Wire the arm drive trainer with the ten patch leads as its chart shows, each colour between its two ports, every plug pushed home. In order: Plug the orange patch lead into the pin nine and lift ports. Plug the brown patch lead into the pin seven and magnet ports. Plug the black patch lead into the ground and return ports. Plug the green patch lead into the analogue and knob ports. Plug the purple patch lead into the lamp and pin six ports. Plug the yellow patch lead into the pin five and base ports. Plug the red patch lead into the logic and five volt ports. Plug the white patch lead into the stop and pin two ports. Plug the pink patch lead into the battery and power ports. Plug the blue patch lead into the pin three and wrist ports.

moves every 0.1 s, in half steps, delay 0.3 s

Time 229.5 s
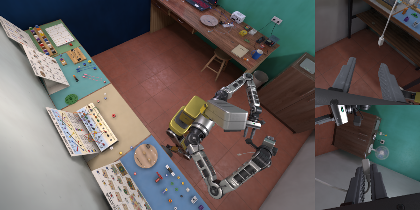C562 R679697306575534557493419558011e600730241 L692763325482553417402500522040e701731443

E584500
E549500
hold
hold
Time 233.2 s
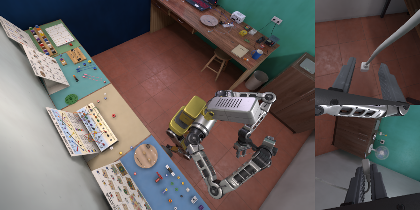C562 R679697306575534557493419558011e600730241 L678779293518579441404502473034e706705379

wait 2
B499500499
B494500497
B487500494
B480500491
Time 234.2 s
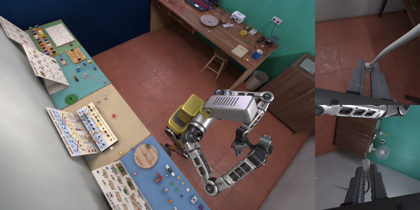C562 R673697308576534555495418558011e594731244 L672779295517579440403502475011e703705380

B447501475
R497498500 B442501473
B438502471
B434502469
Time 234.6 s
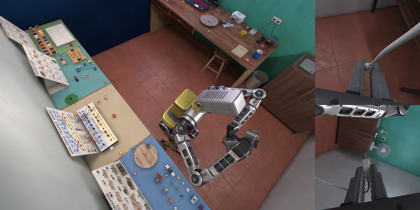C562 R653698317580534550499418558011e568731260 L651780304513579439402502482011e686705387

B431502467
B429502467
B427502466
L500500500 B426502466
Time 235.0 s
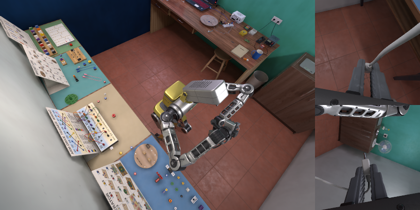C562 R627697330584534543504419558011e538731281 L624779317507579438400502491011e667705397

B426503466
B428503466
B429502466
B431502468
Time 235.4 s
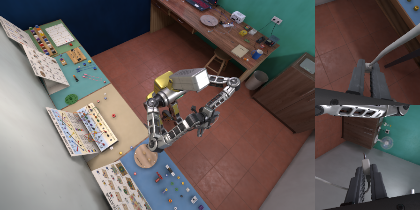C562 R600697348588534534510418557011e506731308 L596779335501579438400502501011e646705410

B434502470
B439502471
B444501473
B448501476
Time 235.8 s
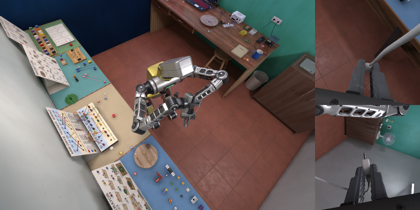C562 R579697365590534526514419556011e485731329 L574779353496579438400502510011e632705421

B454501478
B460501481
B467500484
R503502499 B473500488
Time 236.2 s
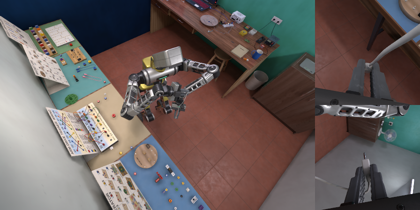C562 R561697381592534519519419555011e464730354 L555779370491579439402502517011e618705434

B481500491
B488500495
hold
hold
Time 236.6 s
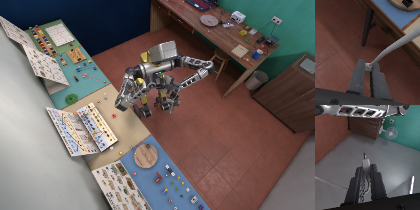C562 R551697392593534515521419554011e451730372 L544779381488578439402502522011e609705443

hold
L502500501
hold
hold
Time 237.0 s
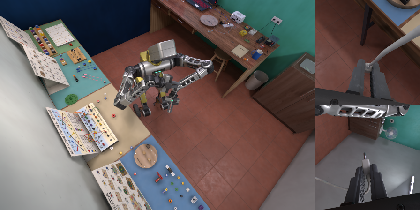C562 R551697393593534515522419554011e450730373 L544779381488579439402502522011e609705444

hold
B500500498
B502500492
B503500484
B504500475
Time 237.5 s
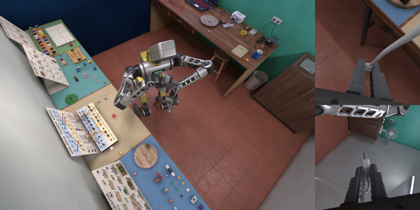C562 R550697393593534515522419554011e450730373 L544779382488579439403502522011e609705444

L498500499 B506500467
R498500499 B507500460
B509500453
B510499446
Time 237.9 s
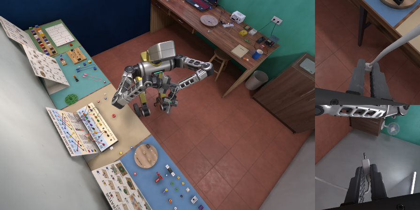C562 R546697389593534510525419553011e446730375 L539779378484578440404502527011e608705439

B511499439
R498500500 L498500500 B511499434
B512499429
B513499425
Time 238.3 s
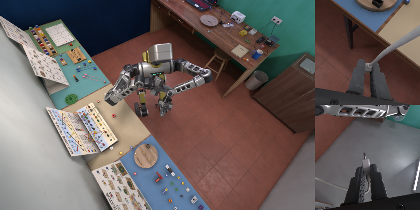C562 R531697379594534494533419548011e429731383 L522779370474579444410502543011e600705416

B514499421
B515499418
B515499416
B515499416
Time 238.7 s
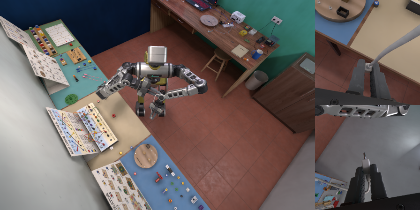C562 R510697371590534473543419539011e411731397 L499779364463579451422502562011e585705392

B515499415
B515499416
B514499417
B514499419
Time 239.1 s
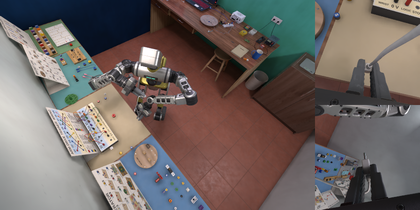C562 R488697367582534454550419529011e399731411 L476779363453579460437502578011e568705374

B514499422
B513499426
B512499431
B511499436
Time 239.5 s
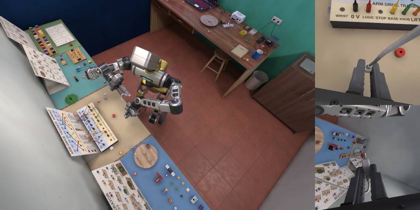C562 R463697369569534436556419516011e387731433 L450779368445579472458502591011e542705356

B510499442
B509500448
B508500455
L501500499 B507500462
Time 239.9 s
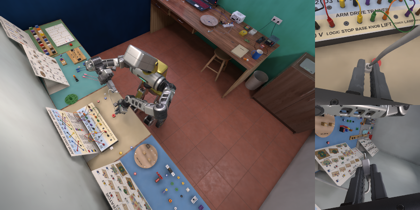C562 R441697376553534422558419503011e381731458 L428779377440579485478502598011e512705345

R501500499 B506500470
B504500478
B502500486
L501500499
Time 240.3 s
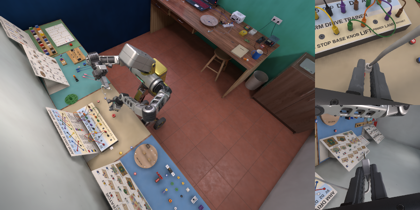C562 R430697382543534417558419497011e380731470 L418779384439579492490502599011e498705342

hold
R501500498
hold
hold
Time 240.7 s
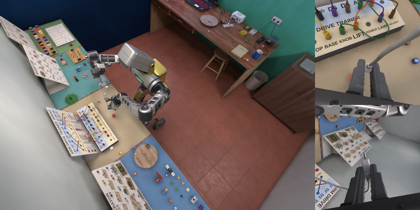C562 R428697383541534416558419495011e380731473 L416779385438579494492502600011e495705342

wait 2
L492496451500498503500
L483492401500496503500
L481490375502496504500e560510470
R496508499502500501500 L481488378500496506500e552506479
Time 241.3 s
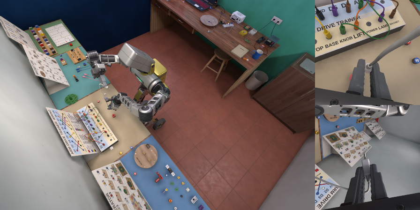C562 R428697383541534416558419495011e380731472 L416779385438578494493502600011e497706340

R471544496505506512500 L480488380499496504500
R447586491510514525500 L478490378499494504500
R435606489512516529500 L478490378499494504500
R433608489514516530500 L481492381500496506500
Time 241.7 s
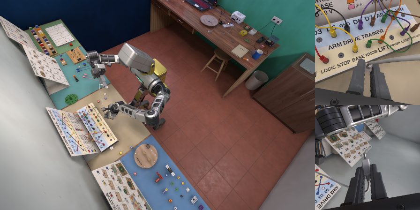C562 R428698383541535416558419495011e380731473 L412777363436577493490501599011e506707336

R431606491514518530500 L483512388502496504500
R431606491514518530500 L484538399499496504500e492540488
R431606491515518529500 L490576436e484550488
R435606486515518529500 L495596472e484562488
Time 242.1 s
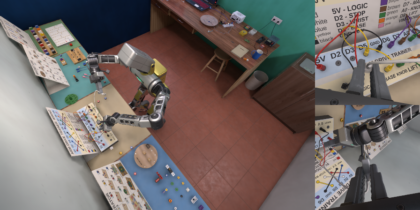C562 R416718380524548416571432482011e379737478 L408776337434575491486500599011e512712333

R450604472515518532500 L500570494
R468600454518518534500 L500526500
R495586435519516533500e511500414
R517572417519516530500e522494386
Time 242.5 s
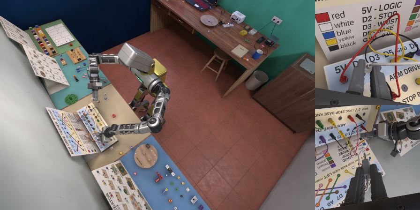C562 R401741378502559419581451466011e379742483 L405789322433574489484500599011e510723330

R528564410519516527500e534490376
R532564411519514527500
R529576424516512524500
R524590439513510519500
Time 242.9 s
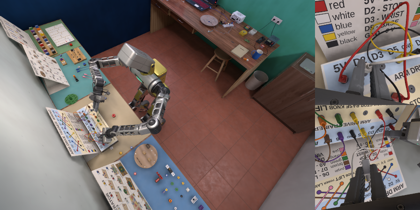C562 R400762363476568431584480450011e383743460 L405792322433573489484501599011e509725330

R516604463506506511500
R509606484e520548483
R503570497500502500500
R501524498
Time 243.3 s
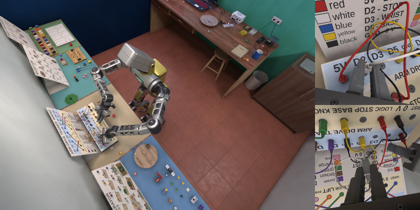C562 R405779348459570441581499442011e393748443 L405793322433573489484501599011e509725330

R501500498500500500500
hold
R500500500 L500502500
R502508501 L500510500
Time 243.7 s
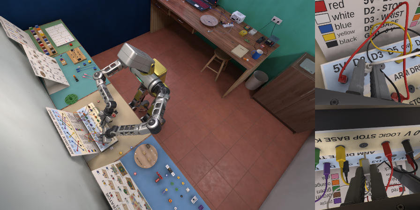C562 R405791347458570442581500441011e394752443 L405792322433573489485501599011e509724330

R503516500 L501516498502498501500
R503518500 L501518498
R501514498 L501514498
R500510500 L497510500
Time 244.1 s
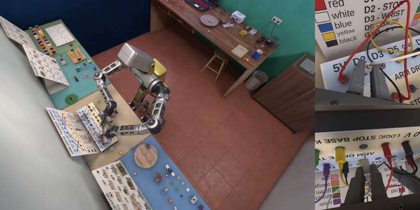C562 R405792347458570442581500441011e394753443 L405794322433573489484500599011e509725330

R498508499 L497508500
R500508500 L502508501
R503508503 L504510501
R504512501 L503512500
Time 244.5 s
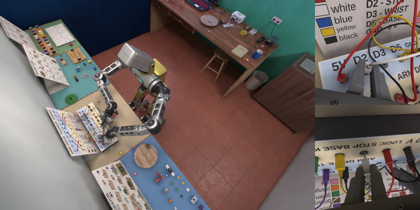C562 R405795347458570442581500441011e394755443 L405797322433573489484500599011e508727329

R503514500 L500514500
hold
hold
hold
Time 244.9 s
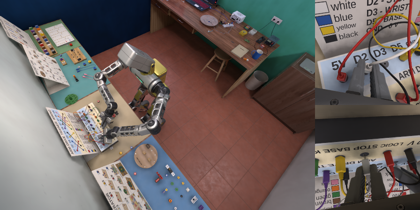C562 R405796347457569441581500441011e395755443 L406798322432573489484500599011e508727329

R502506501498498499500 L498512499500500500500
L497520497500500503500
R500506500500500500500 L496524499499500507500
L496526502499500507500
R501512498500500500500 L496528499500500500500
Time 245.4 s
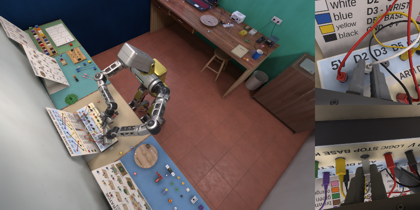C562 R405796347457568440581500442011e394756443 L406798322432572489484500599011e508728329

R503518497 L495530496502500491500
R500524497496498502500 L496530499503500487500e480508504
R497526497496498502500 L495528503502502489500e485514503
R495526496500500497500 L497512503501502496500
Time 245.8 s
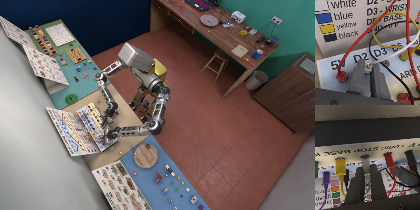C562 R405796347456567440581500441011e395756443 L406799322429569488484500599011e509730329

R498522493505500494500 L502500501502500501500
R497522495508500494500 L502498501
R494520498508500494500
R496510499
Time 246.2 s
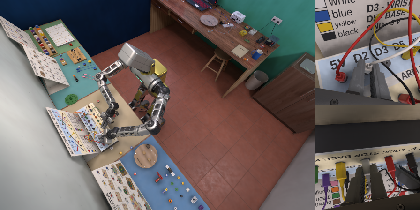C562 R406798347456565438581500442011e395758444 L405800322433573489484501599011e508730329

R499500502501500498500e497492500
R500498500
hold
hold
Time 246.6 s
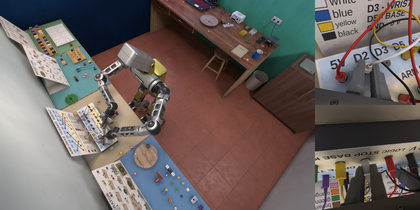C562 R405798347458568440581500442011e395757443 L405800322432573489484500599011e508730329

hold
R500498500499500502517 L502498501500500500513
hold
hold
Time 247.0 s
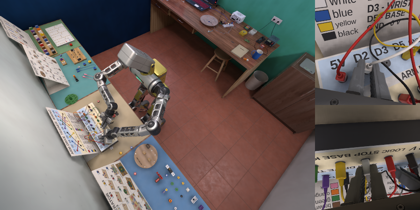C562 R405798347458568441581500442011e394756443 L405800322432573489484500599011e509730329

hold
hold
hold
R505496507 L506496500
R527472536 L536474507
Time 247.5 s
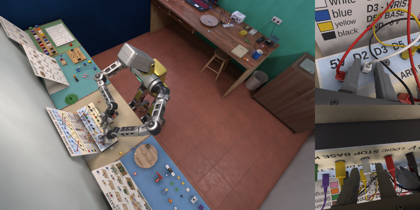C562 R405798347457568440581500442028e394756443 L406800322432573489484500599024e509730329

R546444569 L571450516
R539444595508494507500e470470538 L590446530
R516464607518488513500e465460546 L592458543502502501500
R478488614531480522500 L585464558500510503500
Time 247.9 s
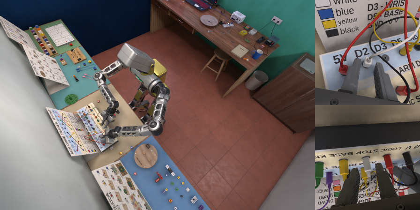C562 R409794352457568440581500442028e393756444 L411796323432573489484500599024e512729328

R447500616540474530500 L577460570502518507500
R427508614545472531500 L563450581502528513500
R423510613545470531500e472456597 L550442589503536515500
R423512613545470531500e478456602 L541436593503544518500
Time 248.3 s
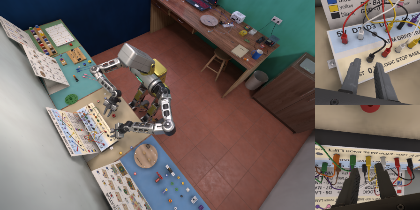C562 R410787375455571446586518453028e386749455 L429786333430571492488500599024e533725328

R422510615546470529500 L537432595501550520500
R422510612549468526500 L534430595503550521500
R422510612550468525500 L531432590503548521500
R423510610550468522500 L520456557502532513500
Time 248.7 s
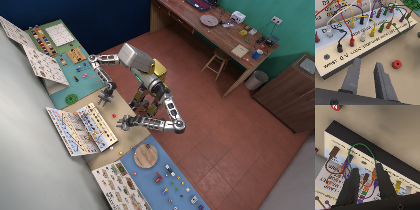C562 R392790401448576461585551487028e379738482 L441772354422561516520499598024e554728332

R424510612550468519500e522482609 L507484522
R424510612549468516500e530488606 L500500506502504501500
R424508612549468516500e537498601
R424508612551466515500e543506588
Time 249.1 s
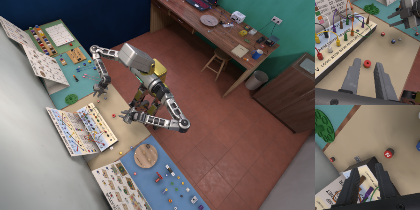C562 R375792425443579476574562527028e382734505 L445763366423553534541500591024e559730334

R424510612552466513500e546508582
R426510610553466509500
R426508610553468506500
R426508610553468506500 L500500500
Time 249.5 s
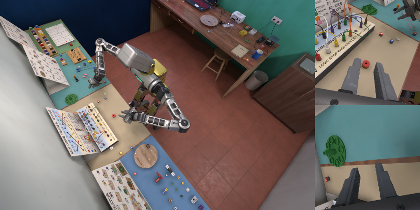C562 R359794449439579490556551565028e391735525 L445763366423553535542500591024e559731334

R424506612553466506500
R424506612553466503500
R431506604551470502500
R457504566533482502500
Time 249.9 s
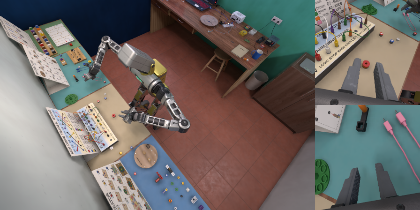C562 R343795472437577505536523590028e400739537 L445763366423553535542500591024e559731334

hold
R499498502502498501500
hold
hold
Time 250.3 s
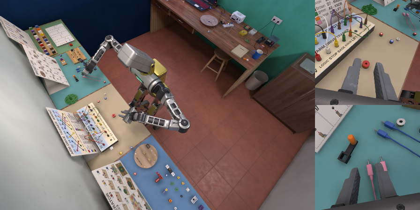C562 R334796487435574514522501598028e404740541 L445763366423553535542500591024e559731334

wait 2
R500502497
hold
R500500497
hold
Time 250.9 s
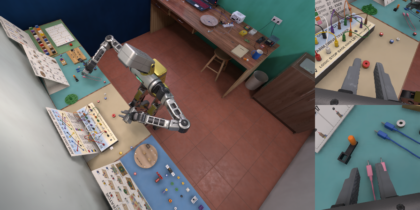C562 R334796487434574514522501598028e404740541 L445763366423553535542500591024e559731334

hold
hold
R497516500500500500497
R493532502
R492540501501500498500
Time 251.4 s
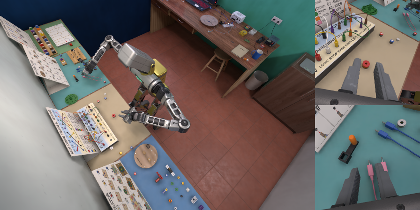C562 R334796486434574514522501598028e404740541 L445763366423553535542500591024e559731334

R492538501
R492536501
R494532500
R494528500
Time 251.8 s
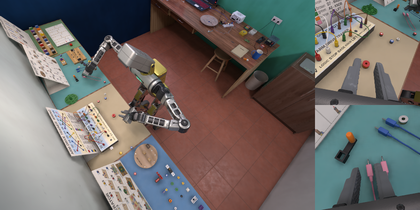C562 R332802486435574514522500598025e402740538 L445763366423553535542500591024e559731334

R496528502
R496518502
hold
hold
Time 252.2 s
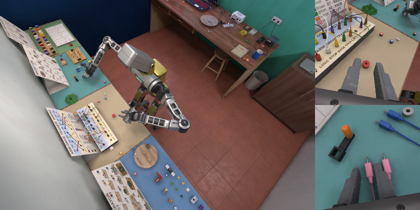C562 R331809487435574514522500598025e399740536 L445763366423553535542500591024e559731334

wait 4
R499498502
hold
hold
hold
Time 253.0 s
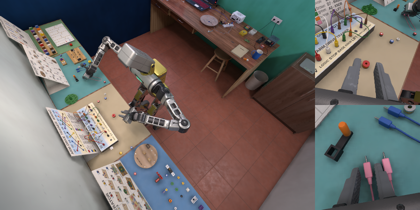C562 R331811487435574514522500598025e399740536 L445763366423553535542500591024e559731334

R500500500502500501475 L500500500500500500516
hold
hold
hold
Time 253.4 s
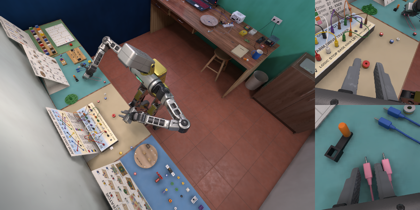C562 R330810487435574514522500598022e399740536 L445763366423553535542500591024e559731334

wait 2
R501488498
R501464498498500499500
R500442500
R500438500498500499500
R500434500496498499500
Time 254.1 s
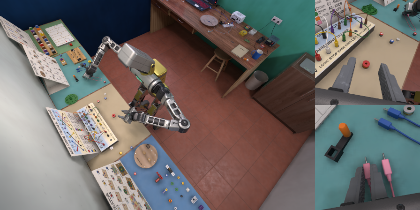C562 R331809487435574515522500598011e400740537 L445763366423553535542500591040e559731334

R500428500494496498500
R500414497494496498500 L500500500
R500394497493496499500
R500380497493496499500
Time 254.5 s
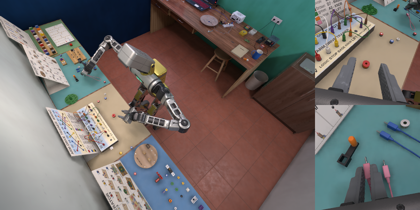C562 R331797487435575513521502598011e403740540 L445763366423553535542500591040e559731334

R500376497491496498500
R500376494490496496500
R501376496490494496500
R501376496490494496500
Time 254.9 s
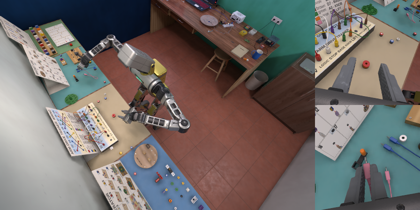C562 R331772486436576506517507598011e406739542 L445763366423553535542500591040e559731334

R501376496489494498500
R502378491489494498500
R509382484489494498500e472456465
R521392470488494495500e478448468
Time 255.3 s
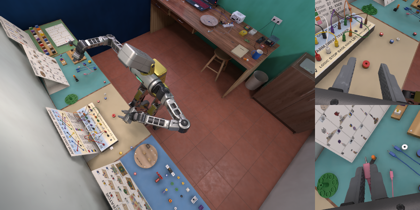C562 R331749485438578498514514598011e403737540 L445763366423553535542500591040e559731334

R530406460487494497500
R538420451489494498500
R541430443490492496500
R547438437488492495500
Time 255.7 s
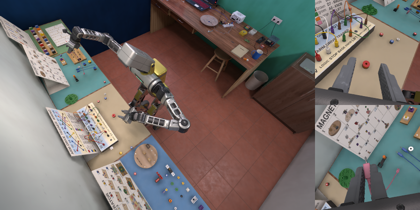C562 R333724482440579488510522597011e397728533 L445763366423553535542500591040e559730334

R554446428487494497500
R562458416487494497500e493460465
R570470407488492495500e495460464
R574482403488492495500e493464462
